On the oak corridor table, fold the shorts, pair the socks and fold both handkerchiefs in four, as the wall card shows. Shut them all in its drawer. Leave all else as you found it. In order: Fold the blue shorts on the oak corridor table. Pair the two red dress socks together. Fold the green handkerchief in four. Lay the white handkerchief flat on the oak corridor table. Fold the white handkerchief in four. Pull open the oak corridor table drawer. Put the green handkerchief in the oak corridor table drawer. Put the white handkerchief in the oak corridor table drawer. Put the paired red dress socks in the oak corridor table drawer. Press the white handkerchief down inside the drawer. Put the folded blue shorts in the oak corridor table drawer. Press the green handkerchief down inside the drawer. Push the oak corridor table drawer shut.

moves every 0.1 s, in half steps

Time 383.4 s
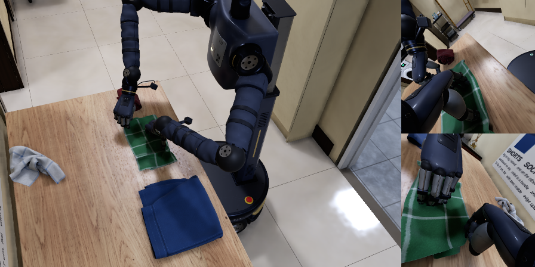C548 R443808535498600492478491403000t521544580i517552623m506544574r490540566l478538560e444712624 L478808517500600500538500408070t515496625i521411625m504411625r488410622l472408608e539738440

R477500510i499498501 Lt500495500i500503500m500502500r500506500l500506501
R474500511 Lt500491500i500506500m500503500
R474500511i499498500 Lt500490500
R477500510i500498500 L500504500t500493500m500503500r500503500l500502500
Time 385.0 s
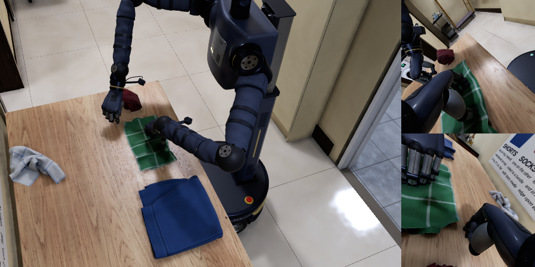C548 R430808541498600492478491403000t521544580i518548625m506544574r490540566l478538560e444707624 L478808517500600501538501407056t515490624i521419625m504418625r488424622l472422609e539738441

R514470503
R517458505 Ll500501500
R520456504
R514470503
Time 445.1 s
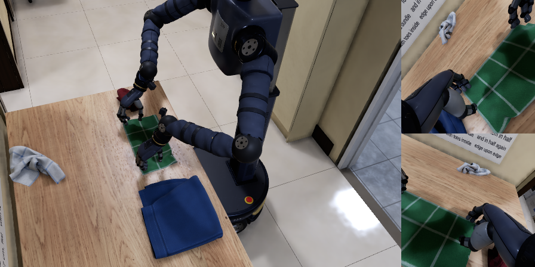C548 R449802538516595474408505461045t517523624i521582625m504582625r488564621l472574609e464745641 L473802483521598503597479513040t515481624i521425626m504426625r487425621l472423609e550725440

R499498497500496500500t498486500i500503500m500503500r500516501l500513500 L501498503500504500500t500507500i500493500m500492500r500493500l500493500
R498496495499488502500t498478500i500511500m500511500r500525501l500521498e488486498 L503496508499510502500t500516500i500485500m500484500r500485500l500485499
R495494492501480503500t498475500i500517500m500517500r500531500l500523495 L504494512501516503500t500523500i500478500m500481501r500480500l500480496
R494492489502474505500r500520499 L506492517500522504500t500519500m500482500r500485500l500486496e502488494
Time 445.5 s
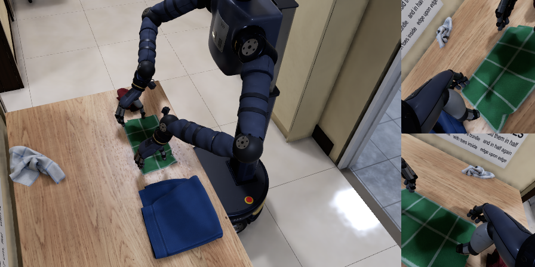C548 R448801537518596476413504451082t515499625i521596625m504596625r488593622l472596606e462742641 L474801485520598501598480505077t515499625i521406626m504408626r487408622l472405607e551725440

R493490484504470506500t500492500r500512499 L507492520500526504500i500490499r500490500l500493497
R494490483504468506500 L507492522500526504500r500495500
R496492481502466507500r500502500 L507492522502526505500r500497500
R498494482502466507500 L507494522502526505500
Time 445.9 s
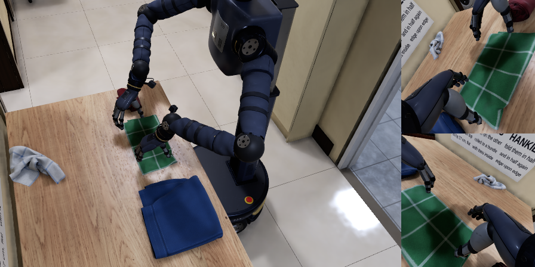C548 R447799533518597482427501432090t515495625i521599625m504600625r488600622l472600605e457737638 L475799489516599498598484485091t515506625i521401625m504401626r487401622l472401605e552723439

R501494481504468506500 L507496522500526504500
R501494481504468506500 L508496524500526504500
R502494479502468505500e480466475 L508496524500526504500
R502496479502468507500e480466473 L506498524503526503500
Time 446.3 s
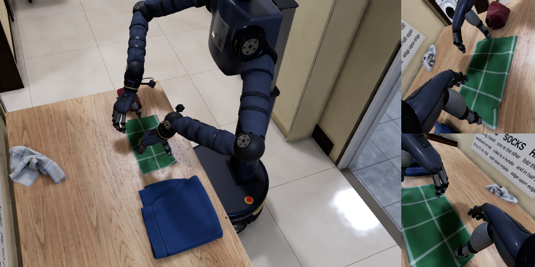C548 R447798529517598489445500416090t515495625i521599625m504600625r488600622l472600605e453731634 L477798494512599496593487466091t515506625i521401625m504401626r487400622l472401605e552722438

R504496480503468508500 L506498524503526503500
R505498483504468506500 L505498526500526504500
R507498481502468505500 L504498527500528504500
R508500480502468505500 L507500526502528505500
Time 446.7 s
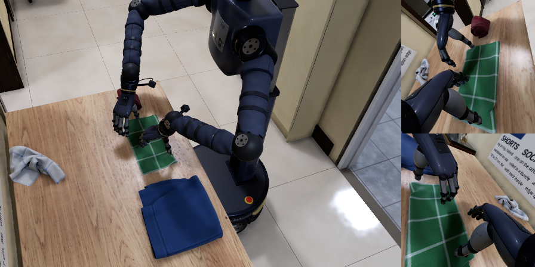C548 R449798525514599495467500406090t515495625i521599625m504600625r488600622l472600605e450725627 L477798500508600495585490448091t515506625i521401625m504401626r487400622l472401605e550722439

R511500478500466504500 L507500526502528505500
R511502478500466504500 L507502526502528505500
R511502478498468506500 L504504527502528505500
R513504477499468504500 L504504529502528505500
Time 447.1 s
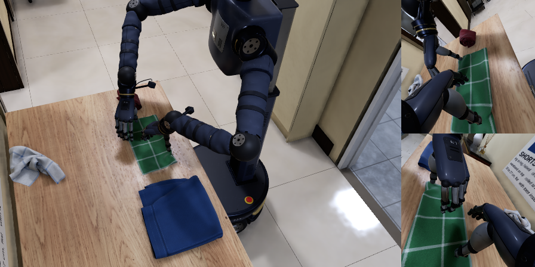C548 R451798520511599498491499400090t515495625i521599625m504600625r488600622l472600605e449721620 L478798506503600495572495431091t515506625i521401625m504401626r487400622l472401605e548722439

R514506475500466504500 L505506530502530505500
R516506474500466504500e506506464 L505506530502530505500
R517508472499466504500e509514465 L504508529503528503500
R517510472498468506500e512518464 L504508529502528505500
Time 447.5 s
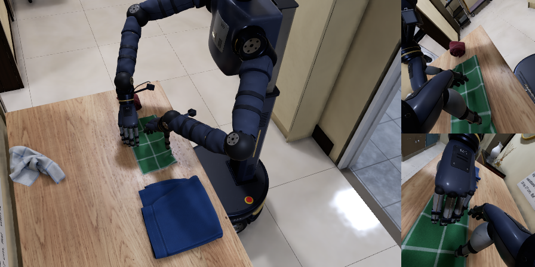C548 R454800515509600500516499401090t515495625i521599625m504600625r488600622l472600605e450723612 L479800512499600497556498417091t515506625i521401625m504401626r487400622l472401605e545722440

R519510473499468504500e515520463 L504510529502528505500
R520508476499470504500 L504508527501524503500
R517506479499476504500 L504508523501520503500e476500506
R512506485499484502500 L502506516501516503500
